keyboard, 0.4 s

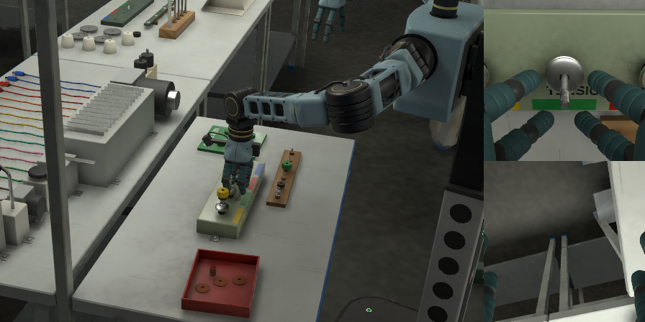R 303 696 2149, 0 100 0, -48 0 -88, 112, tips 19 -66 131, 19 66 131, -19 66 131, -19 -66 131. L 40 907 1561, 0 100 0, 23 0 97, 35, tips 18 25 131, 19 -26 131, -19 -16 129, -19 16 129. Base. Camera 981, 3 47 88, 100 -6 0

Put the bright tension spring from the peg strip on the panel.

L> d7 r40 w2 x14 thumb -1 -4 0 index 0 4 0 middle 0 3 -3 ring 0 -5 -2
